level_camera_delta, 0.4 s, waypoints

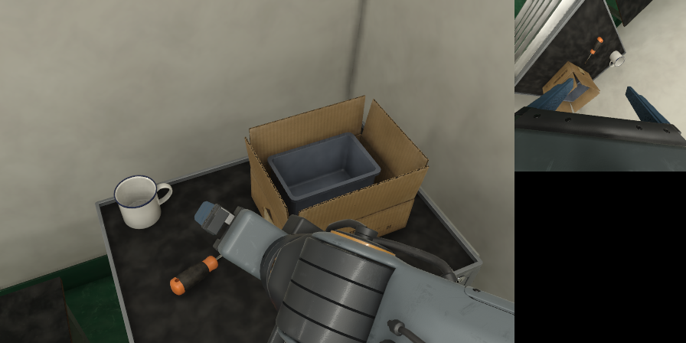R -14 506 350, -25 71 66, -81 -53 26, 128. Camera 858, -1 73 68, 100 2 0

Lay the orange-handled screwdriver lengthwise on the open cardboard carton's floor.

R477572531471536549500
